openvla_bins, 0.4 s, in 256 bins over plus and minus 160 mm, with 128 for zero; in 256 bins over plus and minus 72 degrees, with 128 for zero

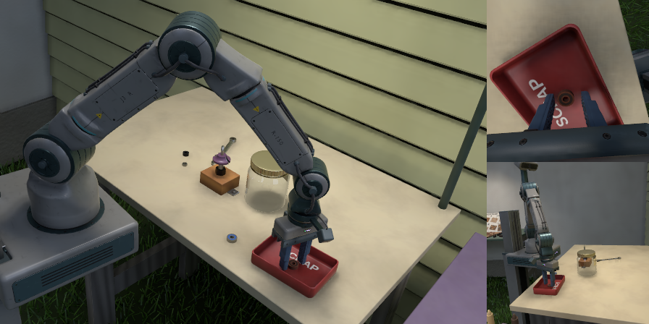R 112 222 1084, -10 85 52, -87 17 -46, 39. Base. Camera 763, 11 -85 -52

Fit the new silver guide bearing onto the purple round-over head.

126 74 101 129 117 121 104 128 128 128
